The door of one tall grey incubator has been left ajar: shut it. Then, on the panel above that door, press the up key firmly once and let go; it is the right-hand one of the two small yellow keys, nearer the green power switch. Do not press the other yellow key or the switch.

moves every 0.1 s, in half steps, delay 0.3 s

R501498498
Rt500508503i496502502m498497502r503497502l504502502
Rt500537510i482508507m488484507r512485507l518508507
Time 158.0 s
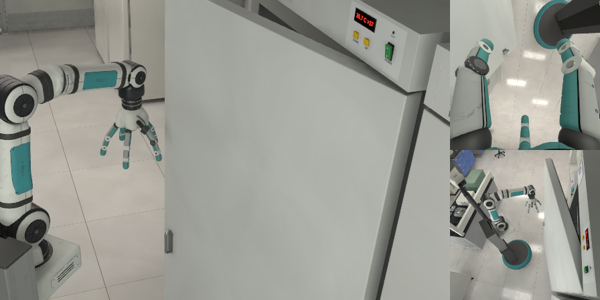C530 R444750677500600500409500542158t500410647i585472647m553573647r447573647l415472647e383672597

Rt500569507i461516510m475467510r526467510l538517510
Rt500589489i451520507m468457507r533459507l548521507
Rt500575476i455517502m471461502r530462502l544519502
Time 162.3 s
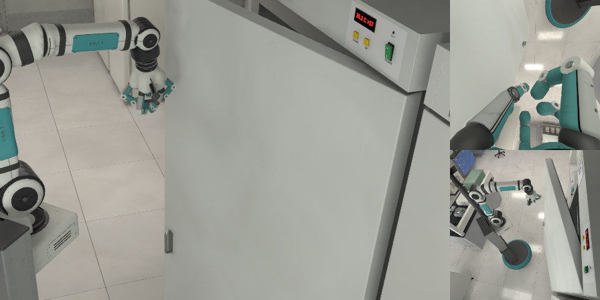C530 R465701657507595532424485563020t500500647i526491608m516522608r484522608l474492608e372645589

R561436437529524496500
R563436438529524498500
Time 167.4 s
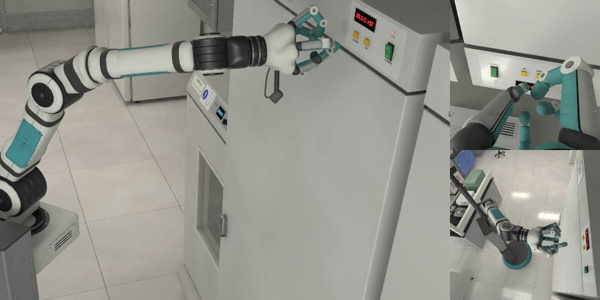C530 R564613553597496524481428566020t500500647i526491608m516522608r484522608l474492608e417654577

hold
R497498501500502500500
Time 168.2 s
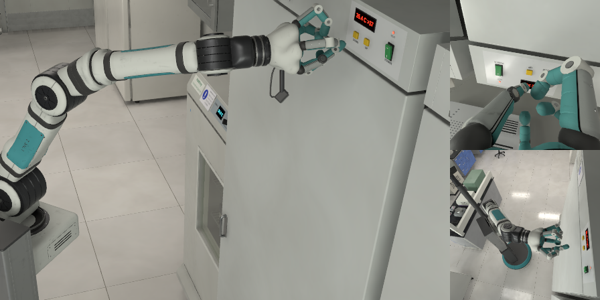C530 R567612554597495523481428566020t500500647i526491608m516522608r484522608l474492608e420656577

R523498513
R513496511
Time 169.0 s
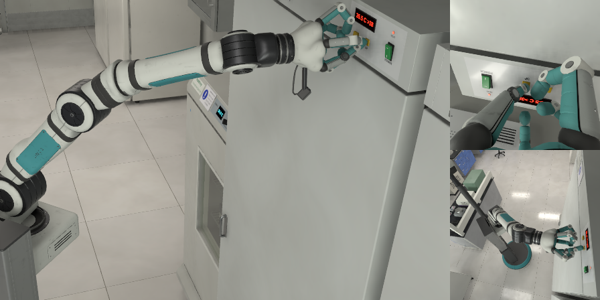C530 R577612558597495523481428566021t500502645i526491608m516522608r484522608l474492608e432663575

hold
Rt500496502
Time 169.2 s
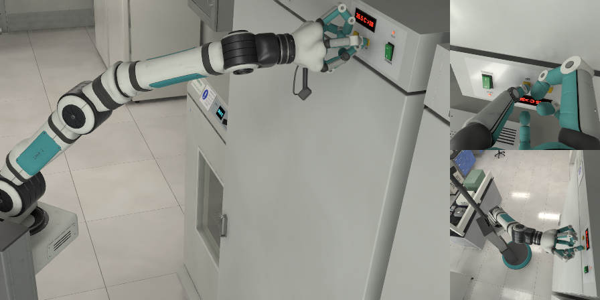C530 R577612558597495523481428566021t500502645i526491608m516522608r484522608l474492608e433664575

R496500505
R477500498t500495503
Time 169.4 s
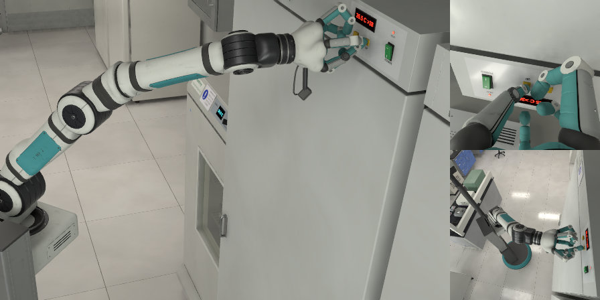C530 R577612558597495523481428566021t500502645i526491608m516522608r484522608l474492608e432664575

R450502486
R422502475t500498501
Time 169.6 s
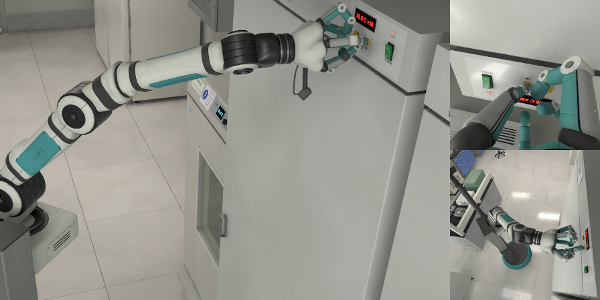C530 R576612558597495523481428566020t500501646i526491608m516522608r484522608l474492608e432663575

R404506471t500502499
R401516468
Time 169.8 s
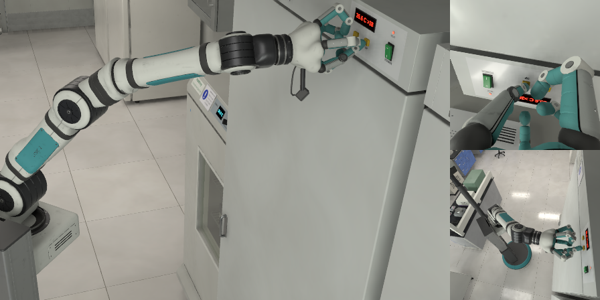C530 R571613556597495523481428566021t500497648i526491608m516522608r484522608l474492608e425659576

R411526469t500502499
R424532474
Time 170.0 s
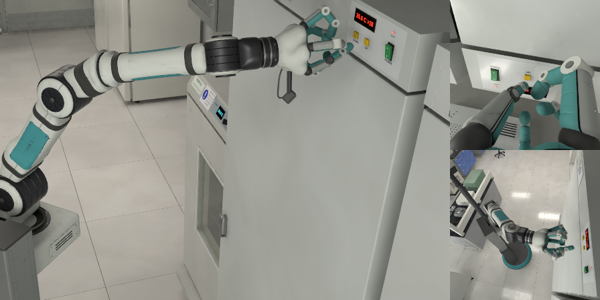C530 R563614553597495523481428566021t500498648i526491608m516522608r484522608l474492608e415653578

R441532480
R456526486
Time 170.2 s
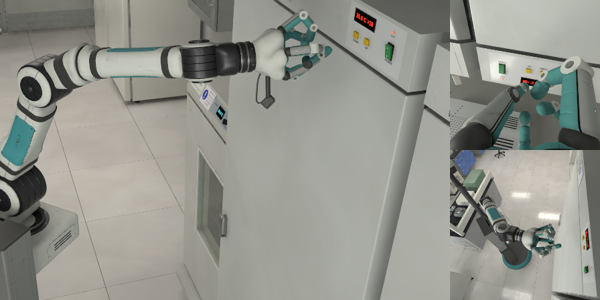C530 R551617549597494522481428566020t500500647i526491608m516522608r484522608l474492608e406649580

R473518492
R488508498
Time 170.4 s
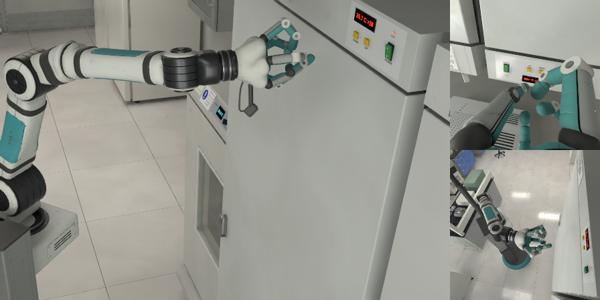C530 R546620547597495522481428566020t500500647i526491608m516522608r484522608l474492608e400647582

hold
hold
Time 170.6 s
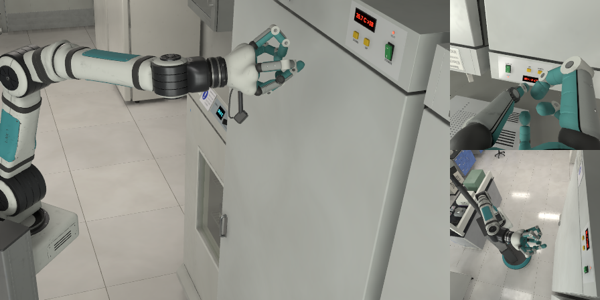C530 R543622546597495523481428566020t500500647i526491608m516522608r484522608l474492608e397647583

hold
hold
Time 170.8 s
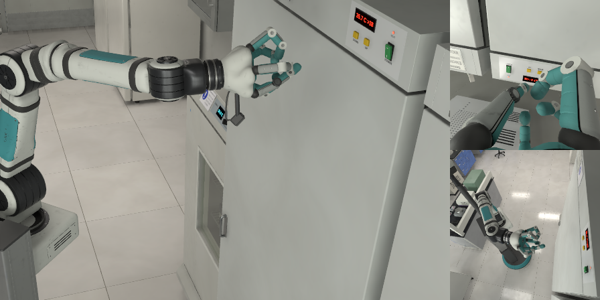C530 R543622545597495523481428566020t500500647i526491608m516522608r484522608l474492608e397647583

hold
R496496505
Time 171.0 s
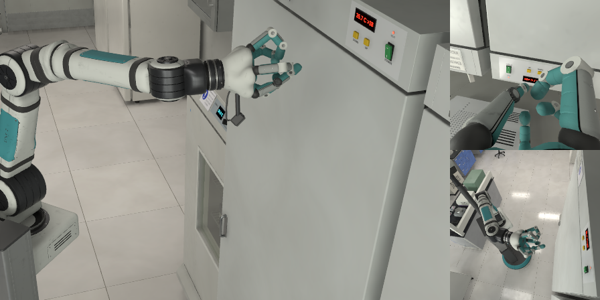C530 R543622545597495523481428566020t500500647i526491608m516522608r484522608l474492608e397647583

hold
hold
hold
